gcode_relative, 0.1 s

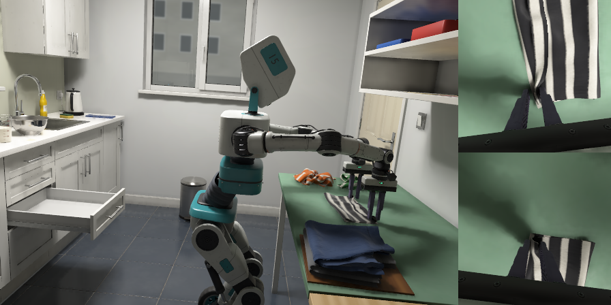R 605 -154 826, 0 0 -100, -100 -3 0, 22. L 599 130 821, 0 0 -100, -100 -3 0, 23. Base. Camera 61 -1625 1353, -5 98 -20, 100 6 7

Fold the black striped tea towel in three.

T1 G91 G1 X0.9 Y-0.1 Z0.0 A0.0 B0.0 C0.0 S18.0
T2 G91 G1 X0.9 Y-0.5 Z3.0 A0.0 B0.0 C0.0 S18.1
